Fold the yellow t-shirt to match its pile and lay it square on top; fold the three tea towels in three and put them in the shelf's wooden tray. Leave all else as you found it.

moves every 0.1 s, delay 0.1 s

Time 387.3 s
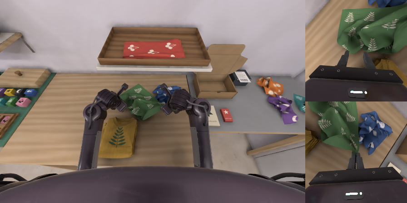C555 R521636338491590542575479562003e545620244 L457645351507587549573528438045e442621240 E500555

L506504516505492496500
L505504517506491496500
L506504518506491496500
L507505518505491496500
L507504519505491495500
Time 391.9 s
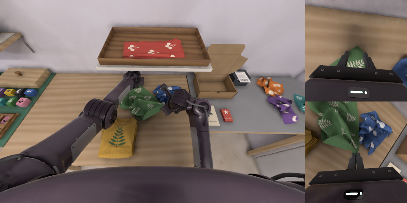C555 R521636338491590542575479562003e545620243 L472667407499590544600500501045e456586299 E500555

hold
hold
hold
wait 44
L499501496500500500496
hold
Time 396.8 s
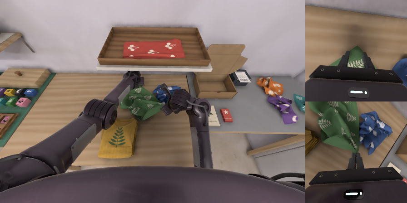C555 R521636338491590542575479562003e545620243 L472667407499590544600500501041e456586299 E500555

hold
hold
hold
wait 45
L498501496499500500496
hold
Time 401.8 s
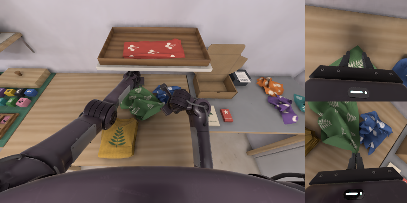C555 R521636338491590542575479562003e545620243 L472667407499590544600500501037e455586299 E500555

L499501497
hold
hold
hold
L498501496500500500497
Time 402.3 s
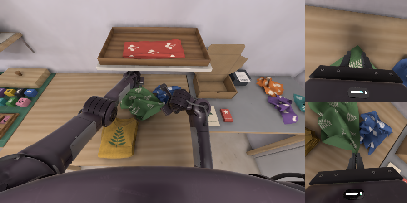C555 R521636338491590542575479562003e545620243 L472667407499590544600500501033e456583301 E500555

L498501496500500500497
L498501496500500500497
hold
hold
L499501496500500500496
hold
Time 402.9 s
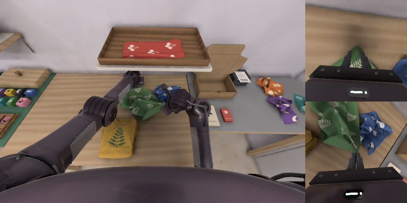C555 R521636338491590542575479562003e545620243 L472667408500590544600500501026e456584301 E500555

L499501495500500500503
L499501496500500500497
hold
hold
L498501496500500500497
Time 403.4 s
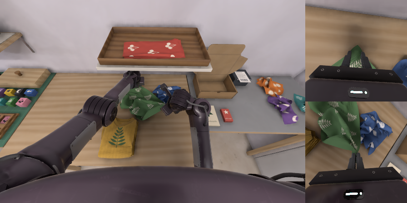C555 R521636338491590542575479562003e545620243 L472667408500590544600500501029e456583301 E500555

hold
hold
L499501495499500500496
hold
L498501496
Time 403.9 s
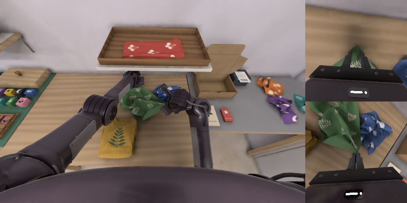C555 R521636338491590542575479562003e545620243 L472667408500590544600500502026e456582301 E500555

hold
hold
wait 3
L499501495500500501496
hold
hold
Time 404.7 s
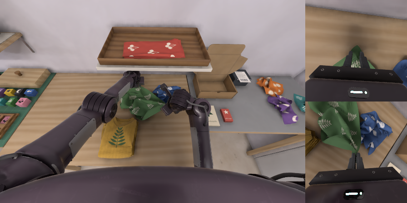C555 R521636338491590542575479562003e545620243 L471667408499590544600500502022e457580302 E500555

hold
hold
hold
L499501495500501500496
hold
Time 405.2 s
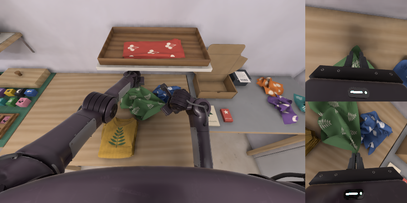C555 R521636338491590542575479562003e545620243 L471667408499590544600500501014e457580302 E500555

hold
hold
L499501495500500500497
hold
L498501495499500500497
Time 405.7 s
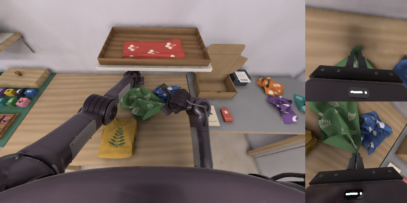C555 R521636338491590542575479562003e545620243 L472667408500590544600500501012e456582301 E500555

hold
L499501495500500500503
hold
hold
hold
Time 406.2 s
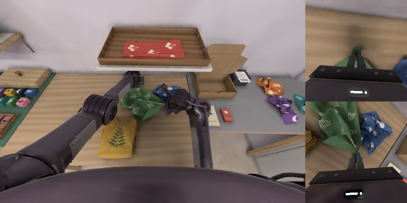C555 R521636338491590542575479562003e545620243 L471667408500590544600500501008e456582301 E500555

L499501495499500500495
L499501495499500500497
hold
hold
L499501495500500500506
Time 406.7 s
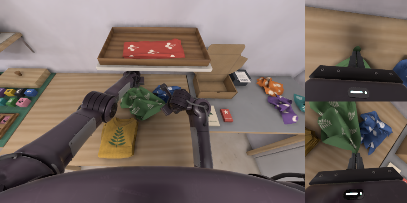C555 R521636338491590542575479562003e545620243 L471667408500590544600500501002e457580302 E500555

hold
hold
hold
L499501495500500500497
hold
hold
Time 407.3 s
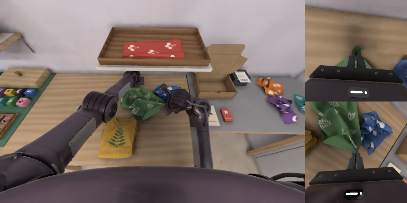C555 R521636338491590542575479562003e545620243 L471667408500590544600500501007e457580302 E500555

hold
hold
hold
L498500495
Le500496503
hold
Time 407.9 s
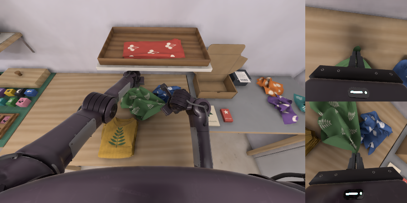C555 R521636338491590542575479562003e545620243 L471667408500590544600500501002e456581302 E500555

hold
hold
hold
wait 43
Le498509498
Le498512496
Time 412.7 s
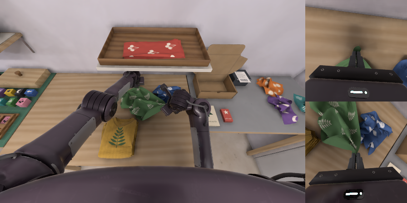C555 R521636338491590542575479562003e546620243 L471667408500590544600500501002e457579303 E500555

hold
hold
hold
hold
Re509502499
Re516503496
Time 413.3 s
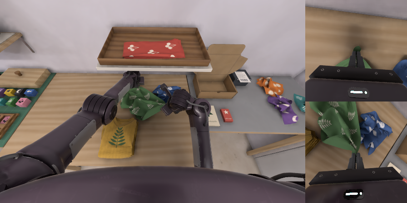C555 R521636338491590542575479562003e545620243 L471667408500590544600500501002e456582301 E500555

Re517503496
Re516502496
Re515501497
Re514500498
Re514500499
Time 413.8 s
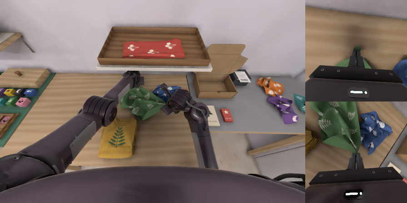C555 R521636338491590542576479562003e553621240 L471667408500590544600500501002e456583301 E500555

Re513500500
Re512500501
L499499496
R500499500502500500500 L499497496501500500500
L499495494503500500500
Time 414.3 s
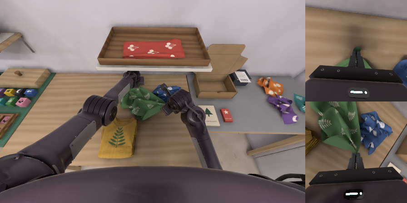C555 R521636338491590542575479562003e559621239 L471667408500590544600500501002e456582301 E500555

R500499499502500500500 L498493492504500501500
R500499499 L498492493504500500500
R501499500502500499500 L499492493504500500500
R501499501502499499500 L499492492505500500500
R502499501502499500500 L499492491505500500500
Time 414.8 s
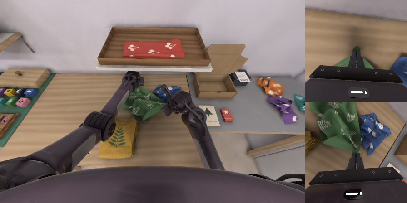C555 R521636339491589545575477562003e563621239 L471664405499587550600500501002e453597291 E500555

R502499500503500500500 L499492490505500500500
R502498500503500500500 L498492489504499500500
R502498500503499500500 L498492487504499499500
R502499501503499500500 L498491486504499499500e490513483
R503499501503500499500 L496492483504498499500
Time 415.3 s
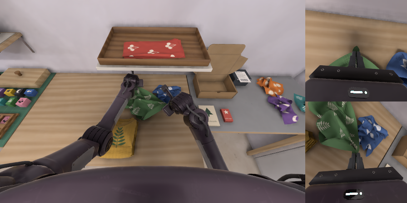C555 R522635339490587549574474562003e566621238 L470660400499582557600499502002e449607281 E500555

R503498500503500499500 L494492481504498499500
R504497500503499500500 L493493479504498498500
R504498500503499500500 L493492477504498498500
R504498501503500499500 L492492475504498499500
R505498501502500499500 L493492475504498499500
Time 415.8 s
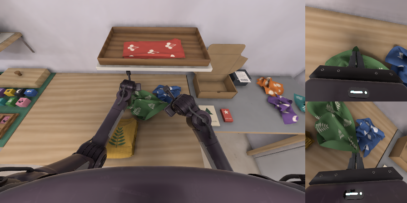C555 R524635340490584553573470561003e570620237 L467656389499578563600496505002e443615267 E500555

R506497501502499499500 L493492475503498498500
R506497500502499499500 L492491475502498498500
R508497500502499499500 L491491474501498499500
R510497501503499500500 L491492472501498499500
R510496501503499500500 L492492471500498498500
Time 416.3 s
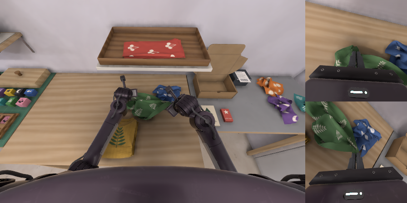C555 R528634341491582556572466561003e573620236 L463651376499574567599493509002e438619253 E500555

R510495500502499499500 L491492470500498498500
R510494501502499499500 L491491471500498498500
R509494501502499499500 L491491473500498498500
R509495501502499499500 L492490476500498498500
R510494501502500499500 L493489479500498499500
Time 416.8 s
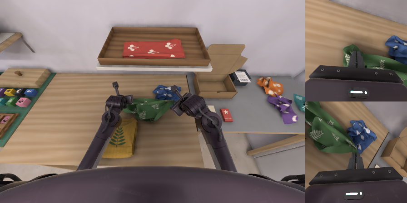C555 R533631342490580559570463561003e570620233 L459647360500574567599489512002e434621238 E500555

R509493501503499499500 L494487480500498499500
R508492501503499498500 L495486481500498498500
R508491501503499498500 L495484482500498498500
R508489501503499498500 L495483484500498498500
R507488501503499499500 L495482485500498498500
